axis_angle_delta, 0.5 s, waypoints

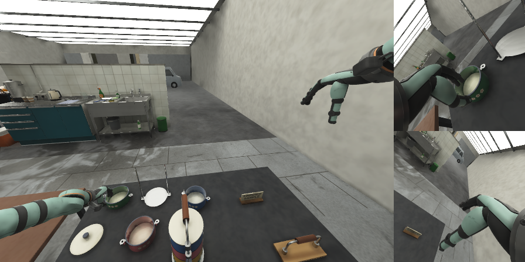R 471 -271 598, 21 2 -98, 97 9 21, 81, tips 13 -10 103, 18 89 104, 3 90 105. L 501 507 102, 17 2 -98, -98 -13 -17, 34, tips 13 -16 104, 20 -62 105, 5 -63 105. Base. Camera 102 11 696, 90 10 -43, 10 -99 0

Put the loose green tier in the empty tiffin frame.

right position: 0.0 -0.1 0.0; rotation: 0.34 -0.94 0.06 0.3; thumb: 0.0 0.0 0.0; index: 0.0 0.0 0.0; middle: 0.0 0.0 0.0
left position: 2.3 0.5 -4.4; gripper: 3.4; thumb: 0.0 0.1 0.0; index: 0.0 0.0 0.0; middle: 0.0 0.0 0.1
base: 0.0 0.0 0.0
